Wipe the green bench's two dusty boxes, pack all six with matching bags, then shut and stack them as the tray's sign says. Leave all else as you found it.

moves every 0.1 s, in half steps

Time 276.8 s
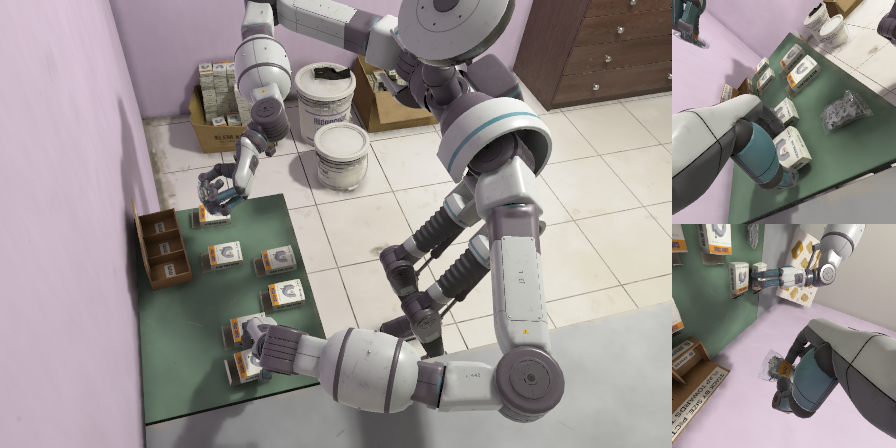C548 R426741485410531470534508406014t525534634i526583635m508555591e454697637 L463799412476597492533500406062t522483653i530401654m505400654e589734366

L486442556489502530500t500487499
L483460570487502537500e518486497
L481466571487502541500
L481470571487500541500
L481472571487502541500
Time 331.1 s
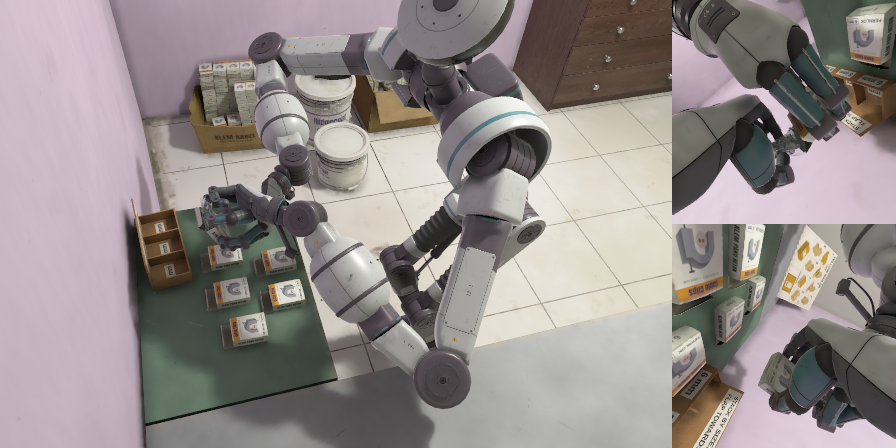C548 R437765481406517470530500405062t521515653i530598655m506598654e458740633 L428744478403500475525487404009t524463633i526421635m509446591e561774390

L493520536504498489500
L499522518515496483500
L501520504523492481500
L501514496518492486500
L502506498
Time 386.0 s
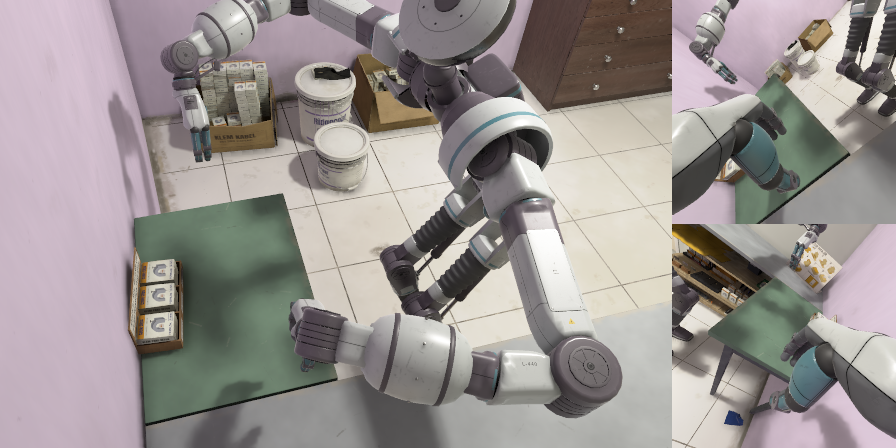C548 R410771566497600499526500403061t521517653i530599655m506599654e478705670 L492773406482598497515500401075t521490654i529394655m506394655e611721365

R483516519499498506500t500506500i500495500m500497500 L613494461502504498500
R483516519499500506500t500501500i500499500m500499500 L615492460502504498500e594346525
R483516519499500506500i500501500 L614492458
R483518517499500504500m500501500 L614492458500502500500
R483518517499500504500 L614496458
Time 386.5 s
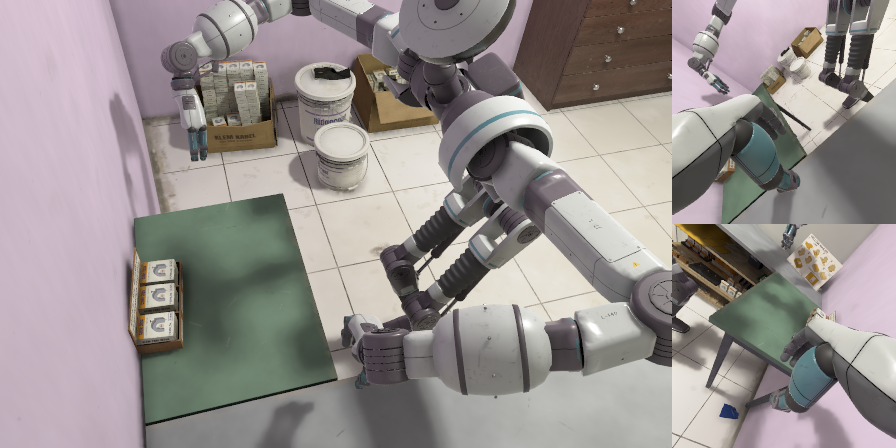C548 R405776571493600498526500404059t521518653i530598655m506598654e479706671 L521771396482598497513500401075t521490654i529394655m506394655e635683372

R481516518499500506500 L615494460500504498500
R483516519499500506500 L614492458
R485516519499500506500 L614492458
R483516517499500506500 L612494459502502498500
R483514517499500506500 L615494460502504498500
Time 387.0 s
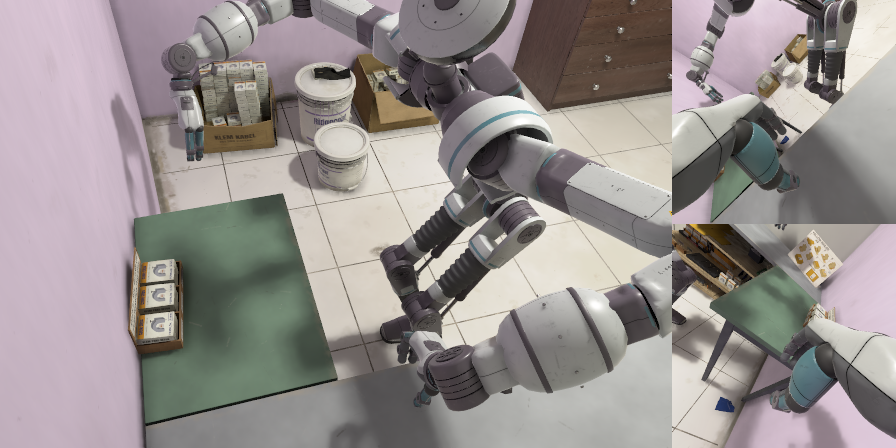C548 R400780575488599497526500404059t521518653i530598655m506598654e480707672 L550769386482598498511500401075t521490654i529394655m506394655e652662386

R483514515499500504500 L612494459500504498500
R485514515499500504500 L614494458
R486514515499500504500 L615494460500502498500e540466551
R490512512e502498502 L613494461e534470549
R492508510498500502500 L599494463500504498500
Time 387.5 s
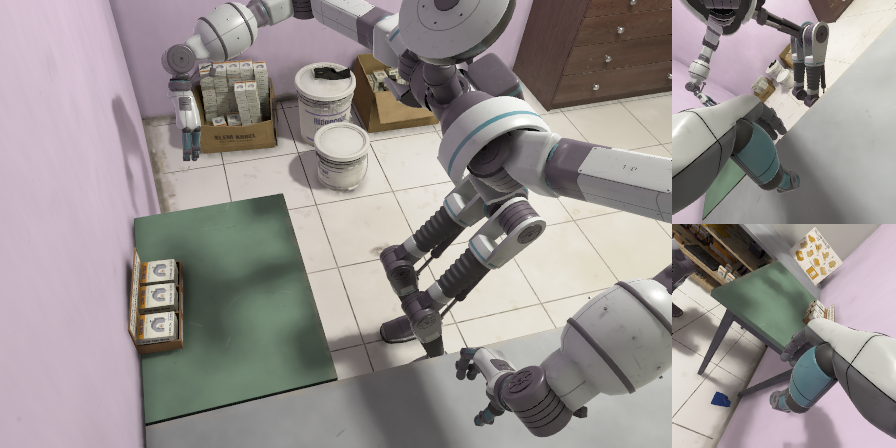C548 R397783579485599495526500404059t521518653i530598655m506598654e481709672 L579767376481598499509500400075t521490654i529394655m506394655e664653400

R491504508 L582494468e532498531
R495504505500500502500 L549498481499502496500e523506516
L519500492
hold
hold
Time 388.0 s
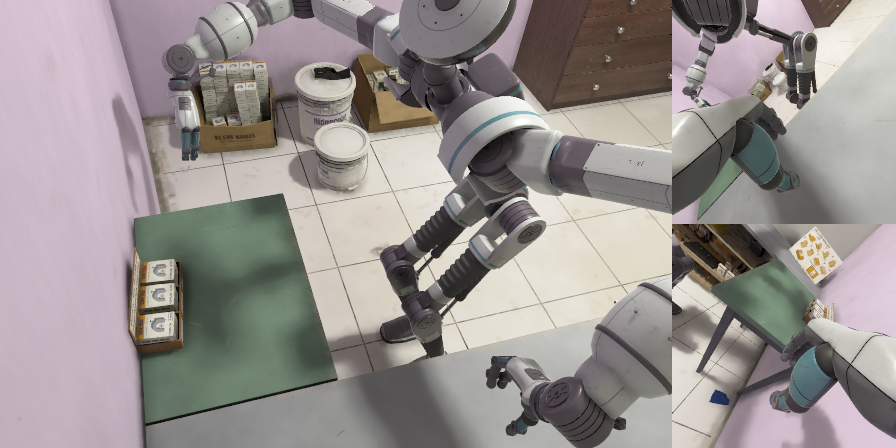C548 R396784580483598495526500404059t521518653i530598655m506598654e481708672 L590766372482598499508500400075t521490654i529394655m506394655e669653404

hold
hold
hold
hold
hold
R500500500
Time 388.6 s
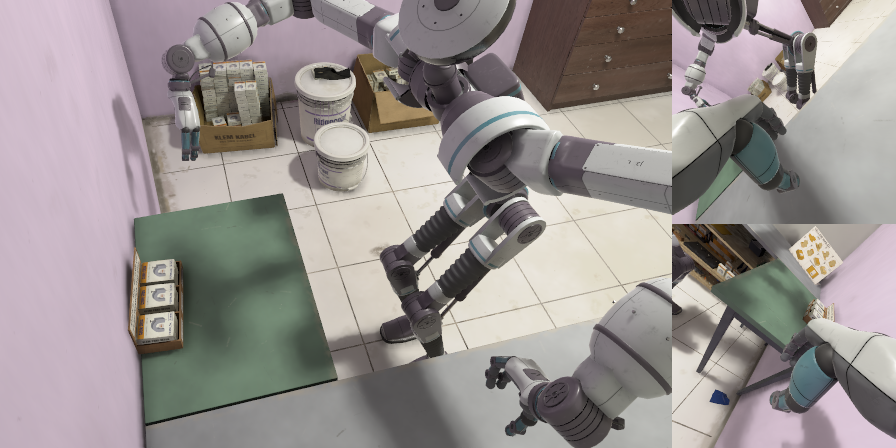C548 R396784580483598495526500404059t521518653i530598655m506598654e481708672 L590767372483598499508500400075t521490654i529394655m506394655e669653404

R502500500
R502500498
R502500498 B500499500
R502500498 B501498500
R504500497 B501497500
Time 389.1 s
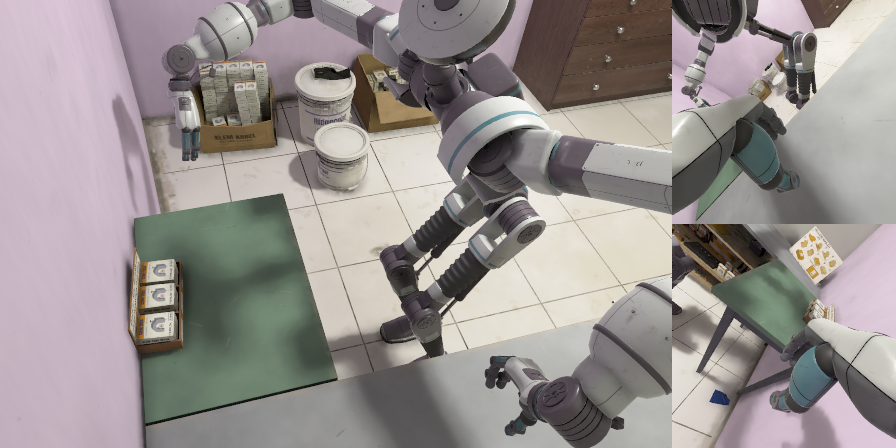C548 R396784580483598495526500404059t521518653i530598655m506598654e481708673 L590767372482598499508500400075t521490654i529394655m506394655e668653404

R501500496 B501497500
R503500493 B500496500
R505500493 B501496501
R507500493 B501495501
R505500493 B501495500
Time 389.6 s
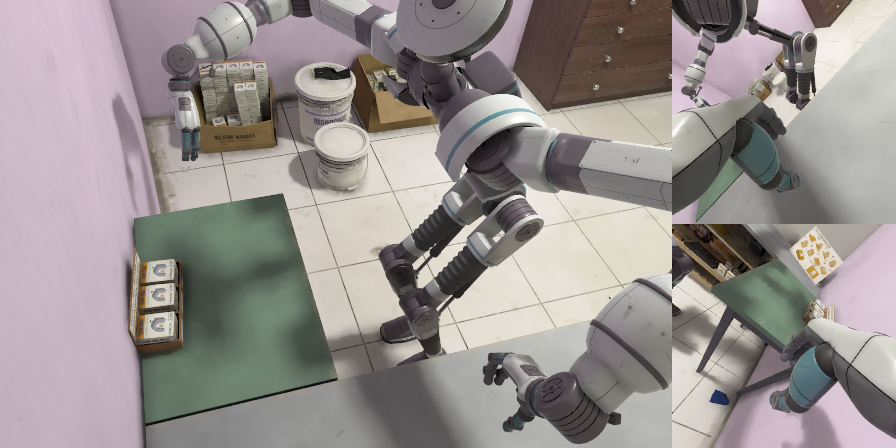C548 R396784580483598495527500404059t521518653i530598655m506598654e480708674 L589767374483598499508500400075t521490654i529394655m506394655e668653406

R504502491 B501495500
R506500491 B502494500
R508500488 B502493501
R508500488 B502493501
R508502488 B501493501
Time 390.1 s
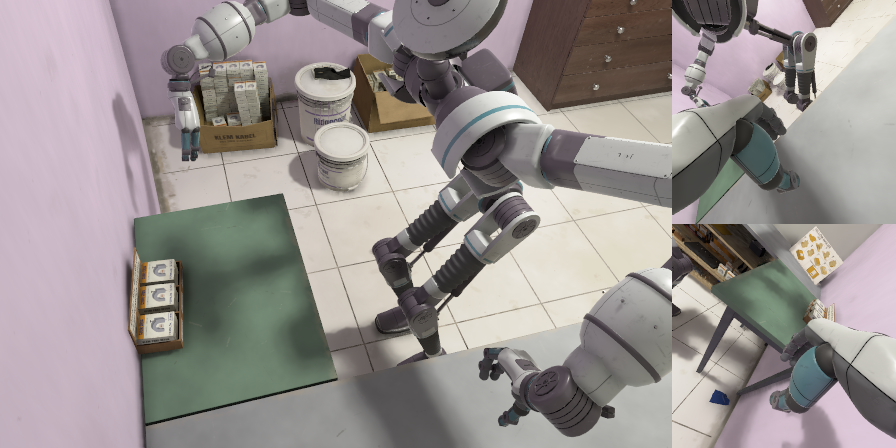C548 R396784580483598495527500404059t521518653i530598655m506598654e478708677 L587766377483598498508500400075t521490654i529394655m506394655e666653409

R510500486 B501492500
R509498484 B502491500
R510500486 B502491500
R509502484 B502490501
R511502484 B502490501
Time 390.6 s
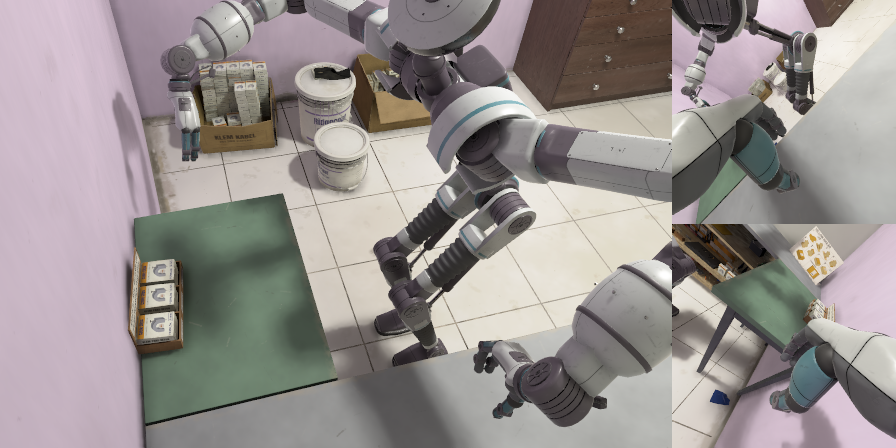C548 R396784579483598495527500404059t521518653i530598655m506598654e475709680 L585767381483598498508500400075t521490654i529394655m506394655e664653413

R511498484 B503489501
R511498484500502500500 B503489501
R512500479 B503489501
R512502479 B503489501
R514500479e498494498 B503488500
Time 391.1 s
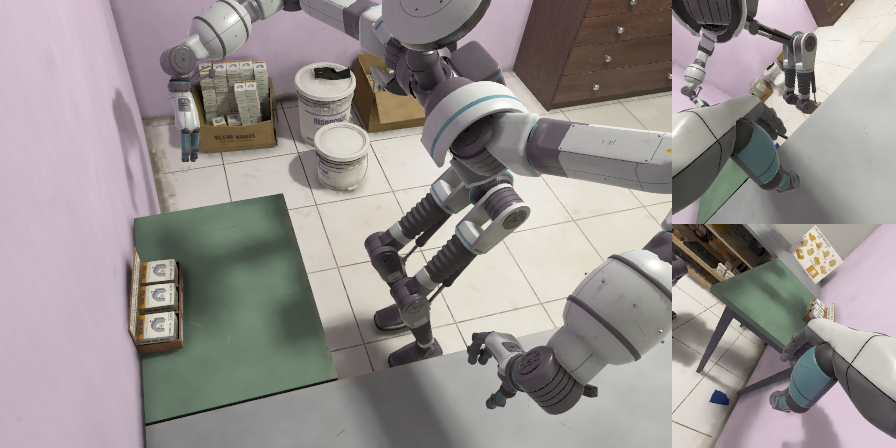C548 R396784579483598495526500404059t521518653i530598655m506598654e471709684 L583767386483598498508500400075t521490654i529394655m506394655e662653418

R514498479e498492498 B502487500
R513500481 B502487501
R515500481 B503486501
R514500479 B504486501
R514500475 B504486501
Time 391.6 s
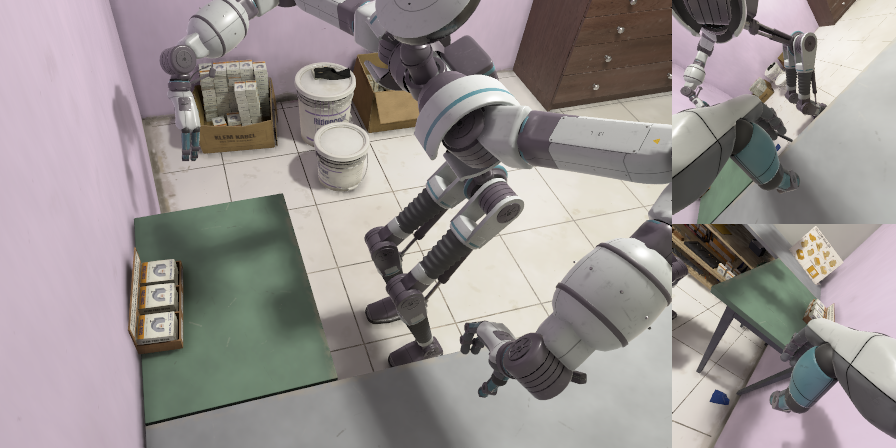C548 R396784579483598495527500404059t521518653i530598655m506598654e466708689 L580766392483598498509500400075t521490654i529394655m506394655e658653424

R514502475 B503486501
R518500474 B503485501
R518498476 B503485501
R518498476 B504484501
R516500475 B504484501
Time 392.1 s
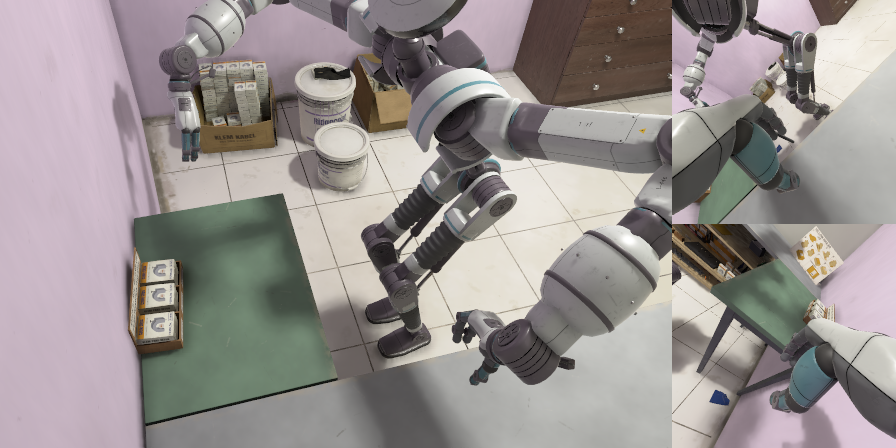C548 R396784579483598495527500404059t521518653i530598655m506598654e460708694 L576766398482598498509500400075t521490654i529394655m506394655e655653431

R515502473e493494493 B504484501
R515502473e490494490 B503484501
R519498472e493494493 B503483501
R521498474e493496493 B504483501
R520500474500502500500 B504483501
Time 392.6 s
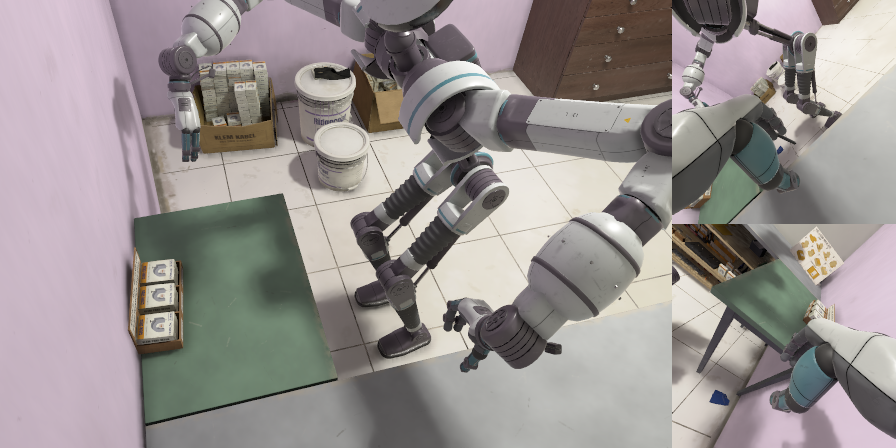C548 R396784579483598495527500404059t521518653i530598655m506598654e453707698 L572767406483598498509500400075t521490654i529394655m506394655e651653439

R517502472 B504483501
R517500470 B504482501
R519500470 B504482502
R519498470 B504482502
R519500472 B504482501
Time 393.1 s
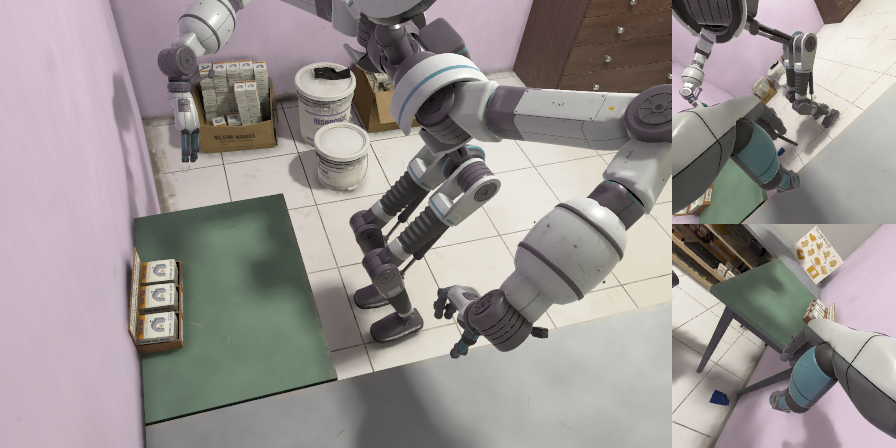C548 R396784578483598495527500404059t521518653i530598655m506598654e445707703 L568766414483598498510500400075t521490654i529394655m506394655e647653447

R519500472 B504482501
R521502470 B504482501
R521500470e487492484 B504482501
R521498470 B505482501
R519498470 B505481501
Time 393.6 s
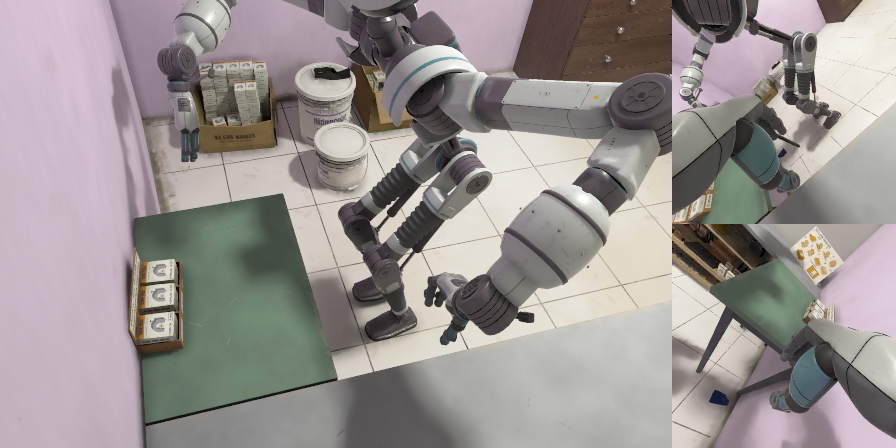C548 R396783578483598495527500404059t521518653i530598655m506598654e436706707 L564766422483598498510500401075t521490654i529394655m506394655e642653455

R521504470500500500500 B504481502
R519502470 B504481501
R521500472 B504482501
R521498470 B504482501
R520500468e486494482 B504481502
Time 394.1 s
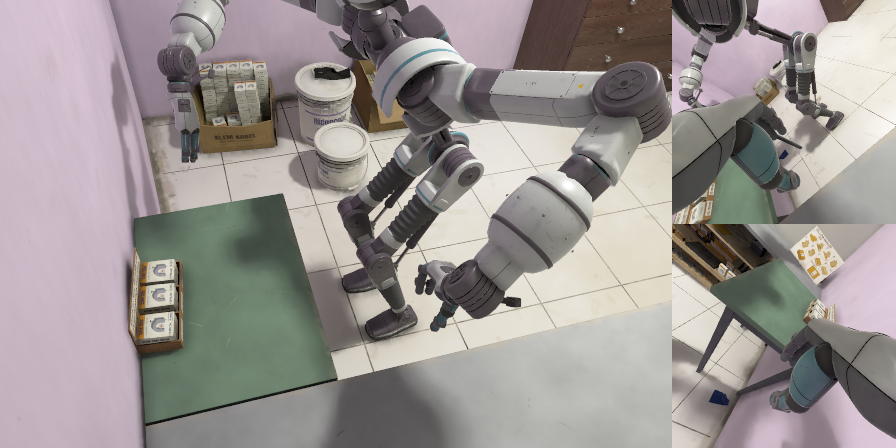C548 R396784578483598495527500404059t521518653i530598655m506598654e427706710 L559766430483598498511500401075t521490654i529394655m506394655e637653464

R521500470500502500500e486492480 B504481502
R519500470e486494482 B505481501
R519500472e486496480 B505482501
R519498470 B504482501
R521500470 B504482501
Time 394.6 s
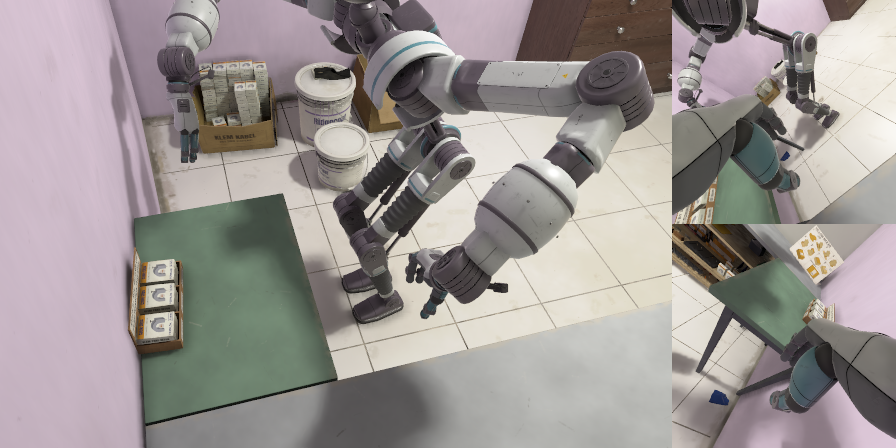C548 R396784577483598495527500404059t521518653i530598655m506598654e418705712 L555767438483598498511500401075t521490654i529394655m506394655e633653472

R521500470 B504481501
R521500472 B504481501
R519500472 B504482501
R519500472e488496478 B504482501
R519500470e485490474 B504483501
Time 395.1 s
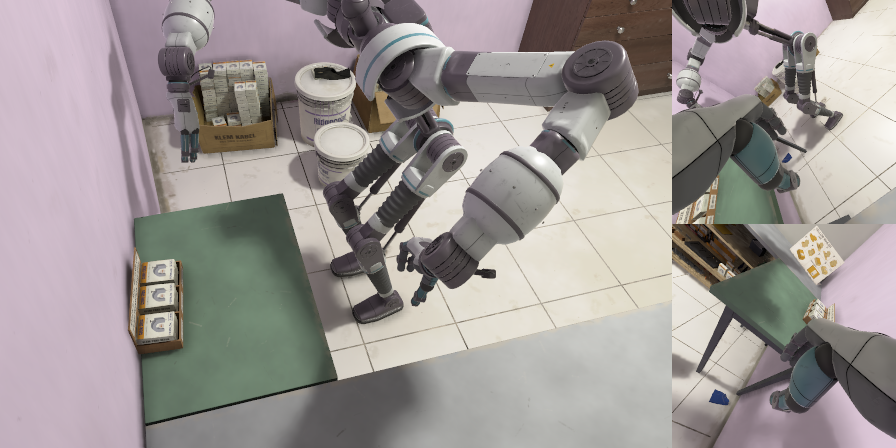C548 R396784578483598495527500404059t521518653i530598655m506598654e409705714 L550766446483598498512500401075t521490654i529394655m506394655e628653481

R519500470e485492474 B504483502
R519502472 B504483502
R517496470 B504482501
R520500474 B504483501
R518500474500502500500 B504483501
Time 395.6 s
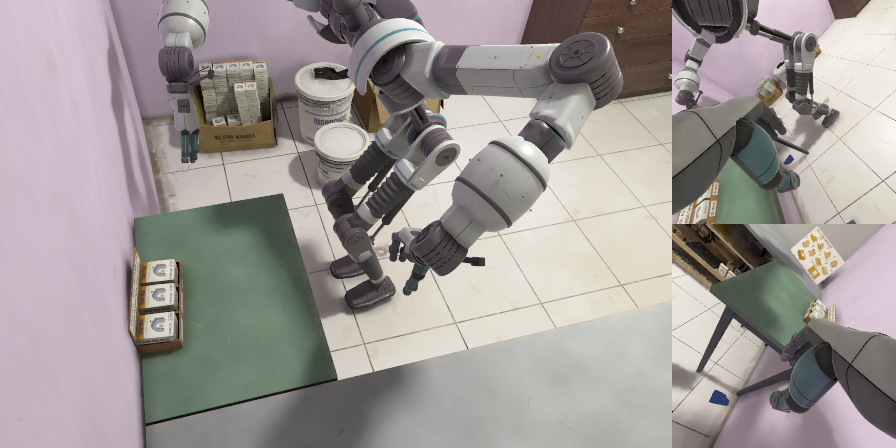C548 R396784577484599495528500404059t521518653i530598655m506598654e400704714 L546766454483598498512500401075t521490654i529394655m506394655e624654489

R517500472 B504484501
R517500472 B503484501
R518500474 B503484501
R518498474e491496473 B504484501
R516500477e491496473 B504485501
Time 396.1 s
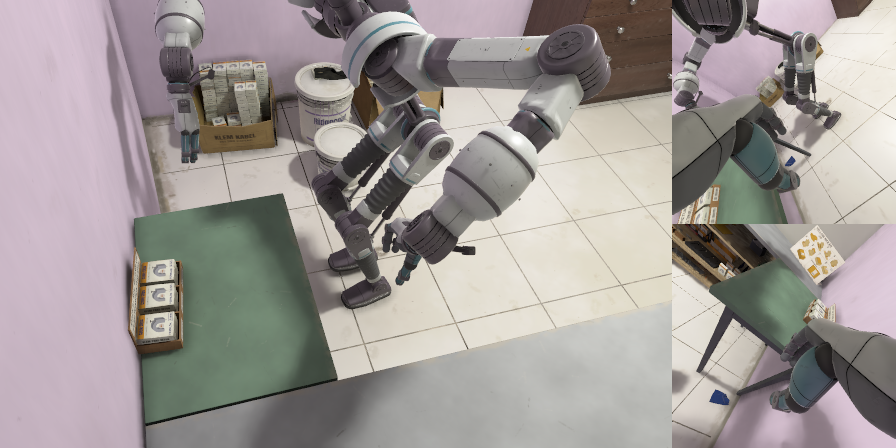C548 R396783577483598495528500404059t521518653i530598655m506598654e392704714 L542766461482598498512500401075t521490654i529394655m506394655e620654496

R514500475e491498475 B503485501
R518506476e490502479 B503485501
R516496477 B503486501
R516500479 B503486501
R514498479 B503487501
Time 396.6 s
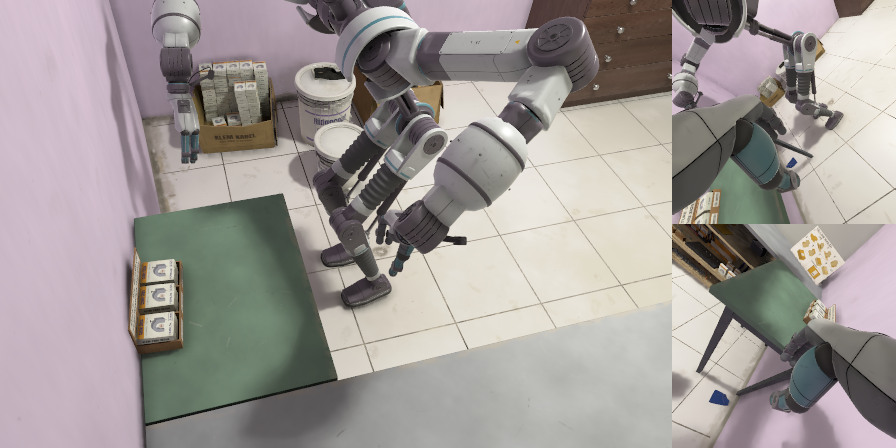C548 R396784577483599495528500404059t521518653i530598655m506598654e386704714 L539766467483598498513500401075t521490654i529394655m506394655e616653503

R514500479 B503487501
R514500479 B503487501
R514500479 B503487501
R513500481 B503488500
R513502481 B503489500
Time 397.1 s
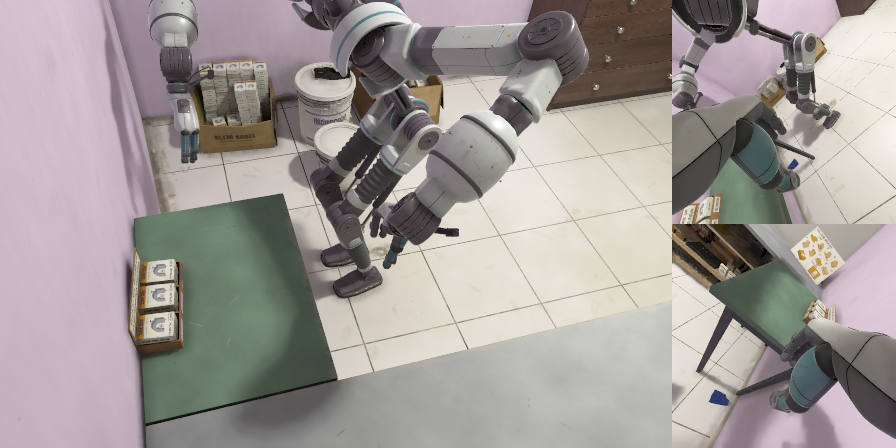C548 R396784577484599495528500404059t521518653i530598655m506598654e380704714 L535766472483598498513500401075t521490654i529394655m506394655e613653508

R511500482 B503489501
R511500482e495496483 B502490501
R511500484e495494485 B502490501
R512500486500502500500 B502490500
R510500486 B502491501
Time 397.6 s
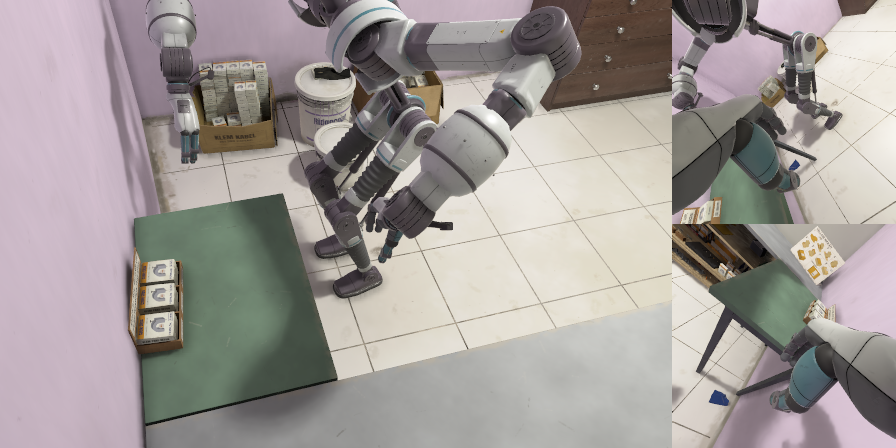C548 R396784577484599495528500404059t521518653i530598655m506598654e376704713 L533767476483598498513500401075t521490654i529394655m506394655e610653513

R508500486 B502491501
R510500486 B502492501
R510500486 B502492500
R508500488 B502493500
R506500489 B501493500
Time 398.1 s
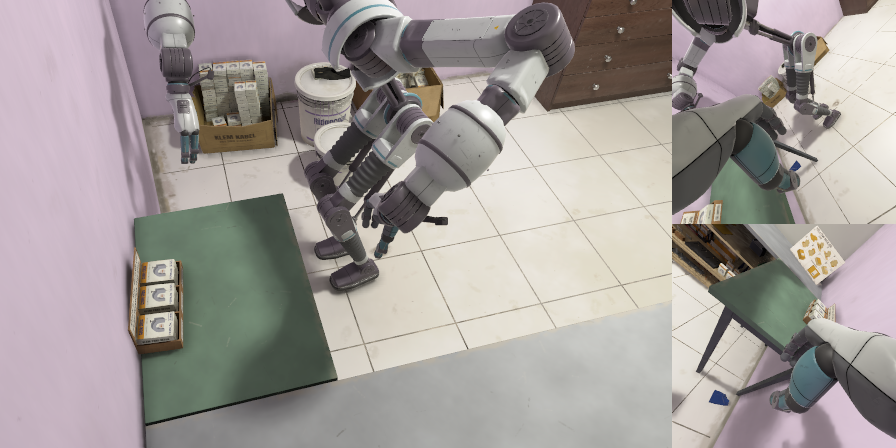C548 R396784577484599495528500404059t521518653i530598655m506598654e372705712 L531766480483598497513500401075t521490654i529394655m506394655e608653516

R506500491 B501494501
R506500491 B501494501
R506498491 B502495500
R504500491 B501496500
R503500493 B501496500
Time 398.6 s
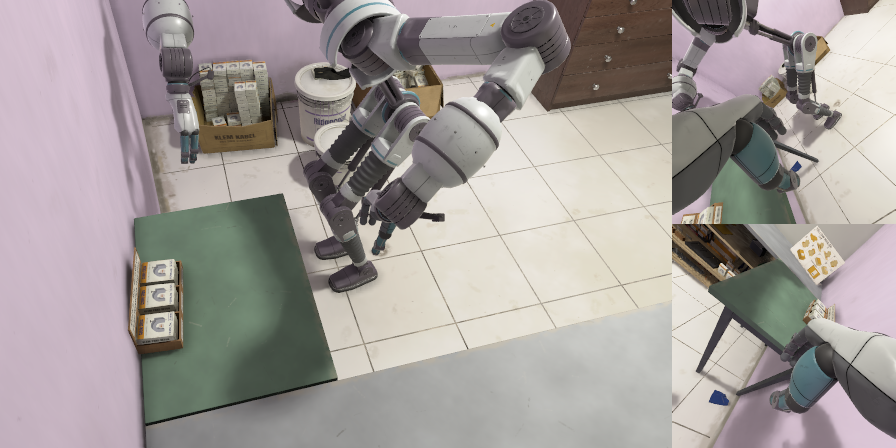C548 R396784576484599495528500404059t521518653i530598655m506598654e370705712 L530766482483598497514500401075t521490654i529394655m506394655e606653519

R503500495 B501496501
R506498497 B501497500
R504500497 B500498500
B500498500
R501500496
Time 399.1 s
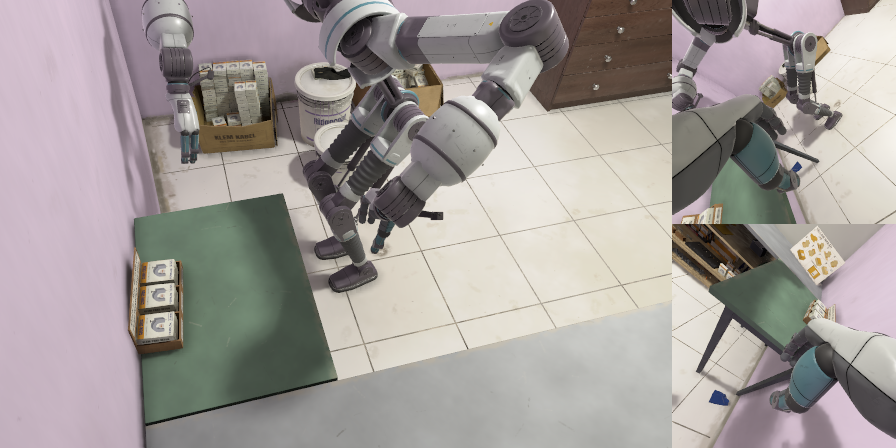C548 R396784577484599495528500404059t521518653i530598655m506598654e369706712 L529767483483598497514500401075t521490654i529394655m506394655e606653520

hold
hold
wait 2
R500506500e500518502 L500504500e504510501
R500514500e499540504 L500512500e508526500
R502524502e499560506 L500520500e511538502
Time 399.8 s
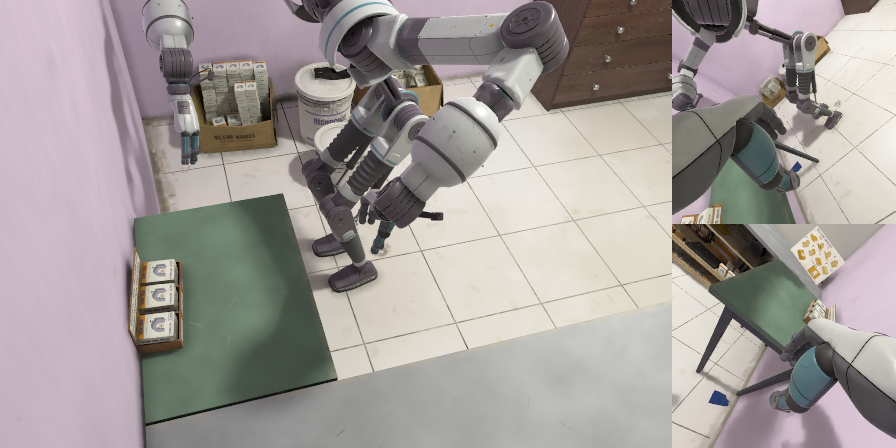C548 R396785576484599495528500404059t521518653i530598655m506598654e369709712 L529768483483598497514500401075t521490654i529394655m506394655e607656520

R500528500e499566506 L500528500e509542502
R500536500e499572504 L500534500e505544503
R500540500e499578504 L500540500e502548502
R502548500e499582504 L500546500e502552502
R502552500e500584502 L500552500e502554500
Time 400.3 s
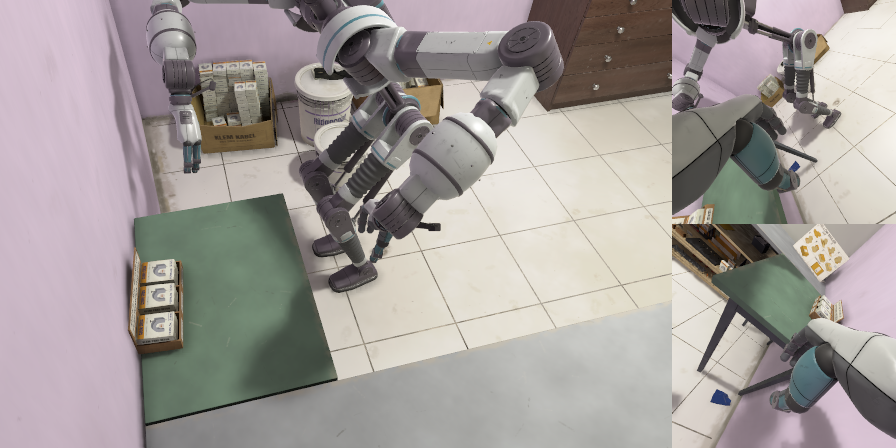C548 R396795576484599495528500404059t521518653i530598655m506598654e369728714 L529777483483598498514500401075t521490654i529394655m506394655e608667521

R502554500e500580502 L500554500e500552498
R500546500e500572502 L500546500500500498500e498546500
R500544500e498566500 L500544500e498546500
R500544500e498566500 L500542500500500500500e498546502
R500546500e498566500 L500544500e498544502
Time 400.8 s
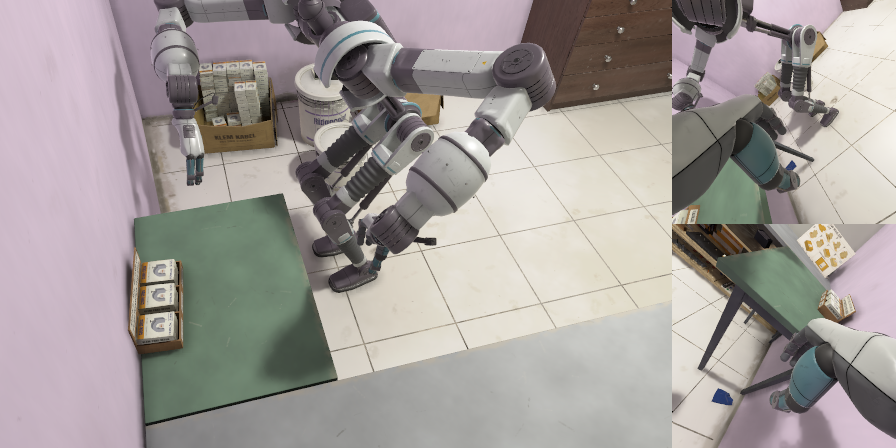C548 R396807577484599495528500404059t521518653i530598655m506598654e368746714 L529789483483599498514500401075t521490654i529394655m506394655e608680521

R500544500e498566500 L500544500e498544502
R500546500e498566498 L500546500e496544501
R500548500500500498500e498568498 L500548500e496546501
R498548498e498568498 L498548500e496546501
R500546500e498566498 L498546500e496544503
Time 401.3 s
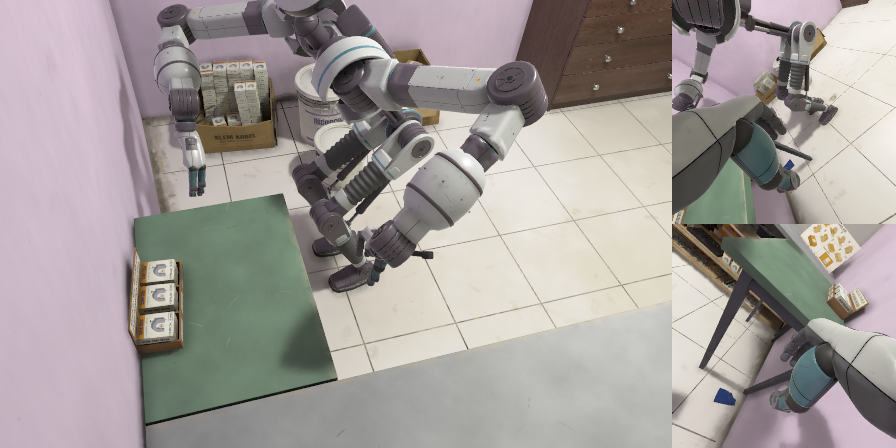C548 R396819576485599495528500404059t521518653i530598655m506598654e368764714 L529801483483599498514500401075t521490654i529394655m506394655e607691521

R500546500e497566496 L500546500e496544503
R500546500e495564497 L500544500e494544503
R500548500e495566497 L500546500e494546503
R500548500e495568497 L500550500e494546501
R500548500e495568497 L500548500e494546503
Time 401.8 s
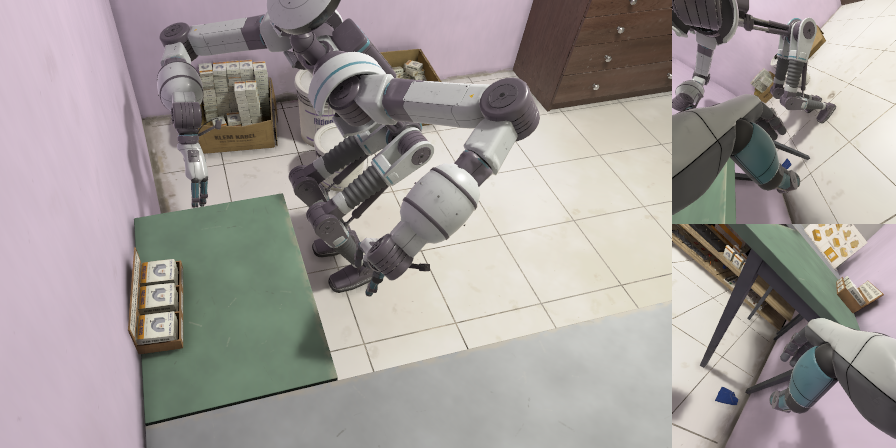C548 R396831576485599495528499404059t521518653i530598655m506598654e367780714 L529813483483599498514500401075t521490654i529394655m506394655e606702522

R500546500e495566495 L500544500e493544505
R498546500e493568495 L500544500e493544505
R500548500e495570495 L500548500e493548503
R500548500e493568493 L500546500e493546503
R500546498e493568493 L500546500e493546505
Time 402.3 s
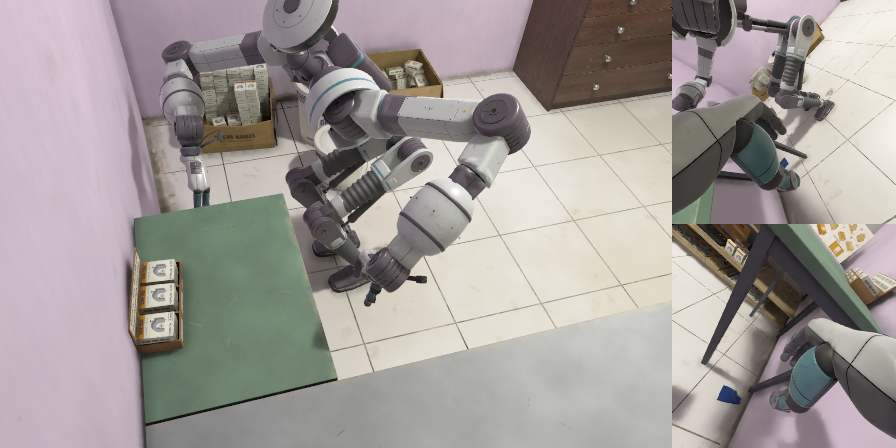C548 R396843576485599495528499404059t521518653i530598655m506598654e366798713 L529825483483599498514500401075t521490654i529394655m506394655e604714523

R500546500e493570493 L500546500e493548505
R500546500e493570493 L500548500e493550505
R500546500e493568493 L500546500e493548505
R500546500e492568491 L500546500e493546505
R500542500e492566491 L500542500e493546507
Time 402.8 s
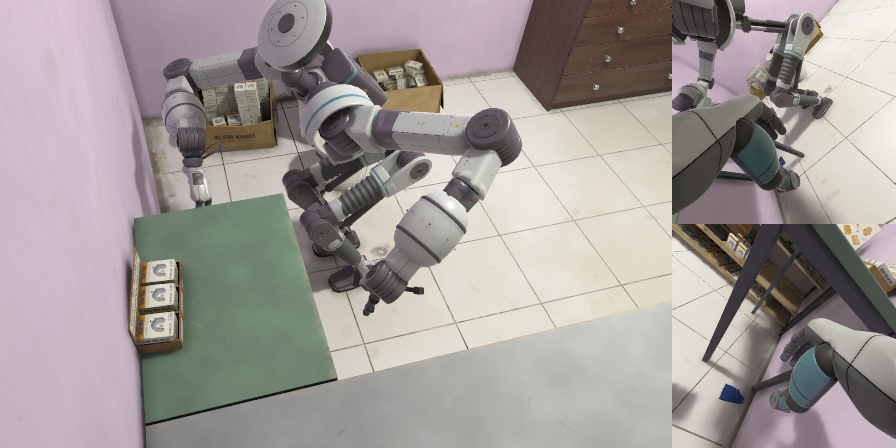C548 R396855576485599495528499404059t521518653i530598655m506598654e364815712 L529837483483599498514500401075t521490654i529394655m506394655e602726525

R500542500e492568491 L500544500e493546507
R500544500e492568491 L500544500e493548507
R500546500e492570491 L500546500e493550507
R500546500500500502500e494570489 L500546500e495552507
R500544500e496570491 L500546500e497550507
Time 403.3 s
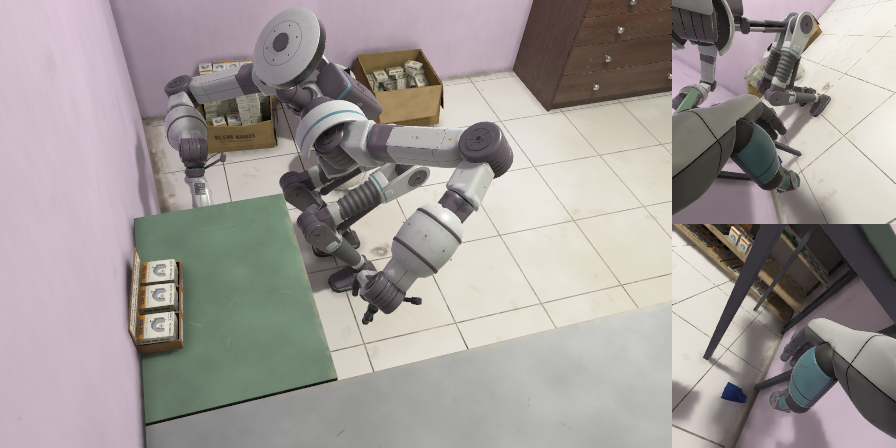C548 R396866576484599495528500404059t521518653i530598655m506598654e362833710 L529848483483599498514500401075t521490654i529394655m506394655e601738527

R500540500e496566491 L500542500e497548507
R500536500e496562491 L500538500e498546509
R500532500e496560491 L500534500e498544511
R500526500e498552490 L500528500e500538510
R500520500e503542493 L502520500e501528508
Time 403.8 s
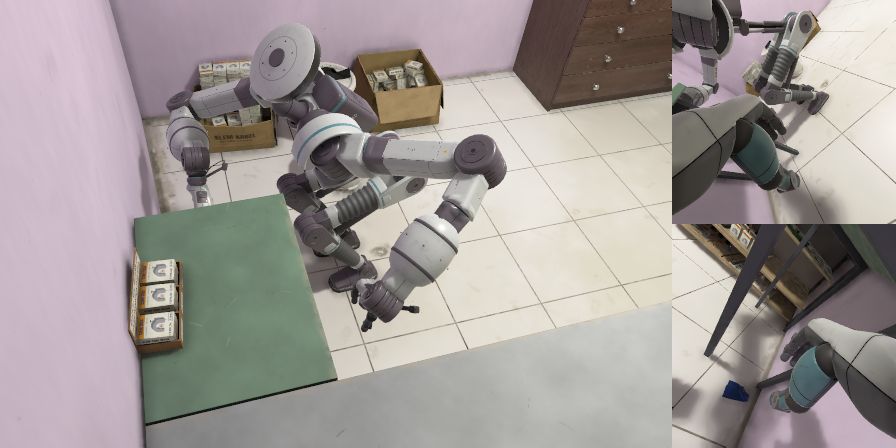C548 R396875576484599495528500404059t521518653i530598655m506598654e361848708 L529857483483599498514500401075t521490654i529394655m506394655e600750529

R502512500e505530495 L502512502e505520503
R502506500e506518497
Re504508497 L500504500
hold
hold
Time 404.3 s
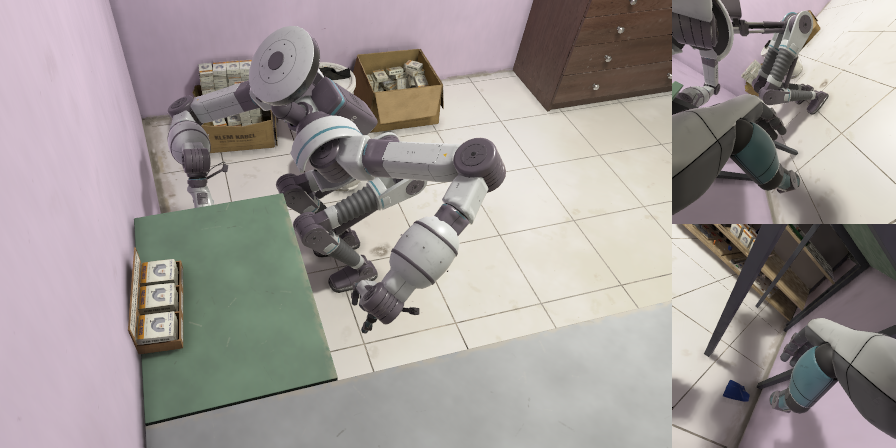C548 R396876576484599495528500404059t521518653i530598655m506598654e362853708 L529859483483599498514500401075t521490654i529394655m506394655e601752530

hold
R499534494t500498500i500502500m500502500
R496568489502498498500t500496500i500504500m500504500
R495598485501498496500t500496500
R493606483501498496500
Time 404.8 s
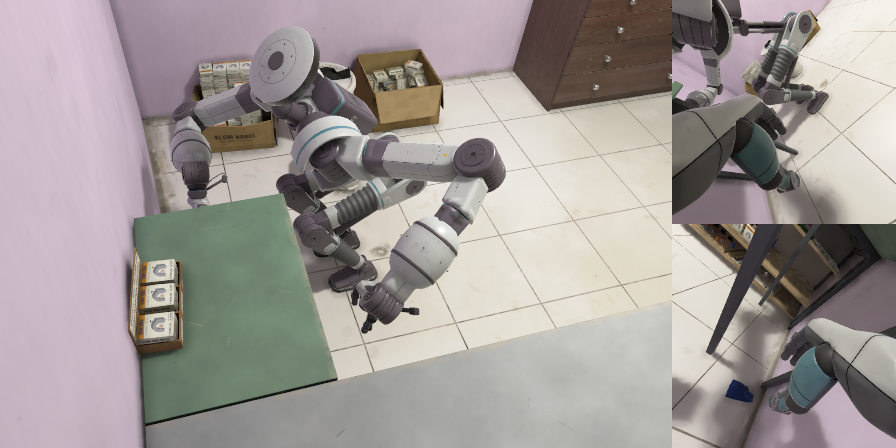C548 R395890574486599496529500404066t521515653i530601655m506602654e365858708 L529859483483599498514500401075t521490654i529394655m506394655e601752530

R495612483501500496500
R495612483501500496500e527542501
R495612483499498496500e526538499
R493612483499498496500e528538497
R492610481e529538491
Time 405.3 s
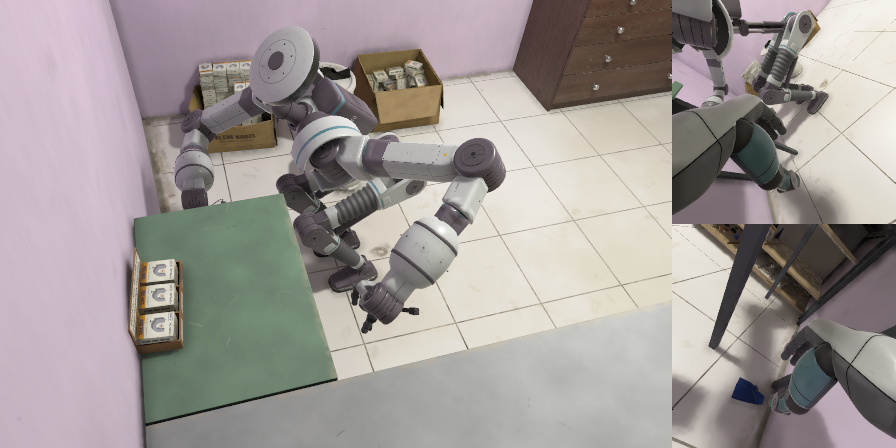C548 R394919569490599497530500404067t521514653i530602655m506602654e372869708 L529859483483599498514500401075t521490654i529394655m506394655e601752530

R494610481501500496500
R494610481501498496500
R492612479501498496500
R492610477
R489608474500500498500e520530468
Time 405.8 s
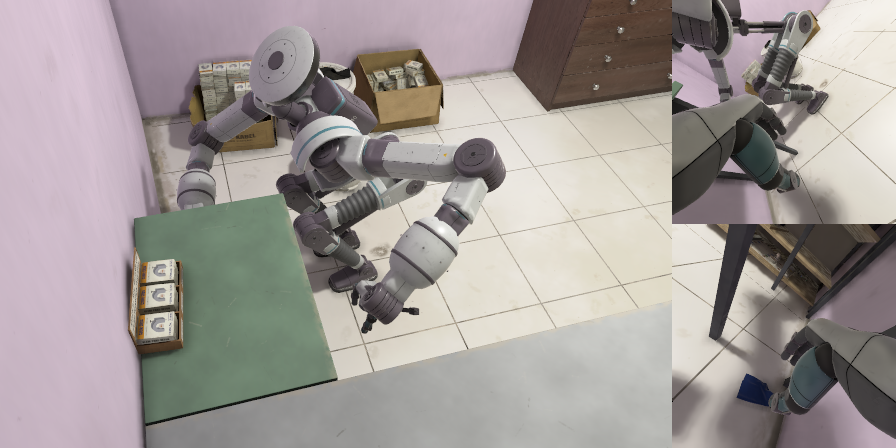C548 R392946564493600498531500405067t521514653i530602655m506602654e379878702 L529859483483599498514500401075t521490654i529394655m506394655e601752530

R489608474499500496500
R486606470501500496500
R486606470501498496500
R486604468
R487594474500500498500
